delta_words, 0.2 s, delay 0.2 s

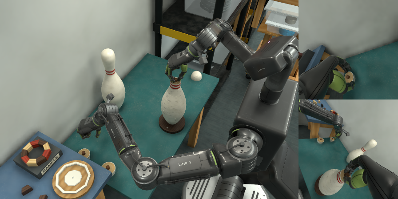R 108 813 865, 1 100 0, -100 1 4, 7, tips 15 36 124, 24 58 125, 6 59 125, -10 43 56, -22 42 51. L -269 1007 712, 0 100 0, 99 0 -14, 34, tips 15 -22 124, 24 -71 125, 6 -71 125, -10 -40 66, -21 -39 59. Base. Camera 1128, -1 74 68, 100 1 0

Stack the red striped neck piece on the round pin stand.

R right 0 tipaway 0 close 1t500499500i500501500m500501500r500500500l501499501 L right 0 open 1t500500500i500500500m500500500r500500499l500500500 B500500500
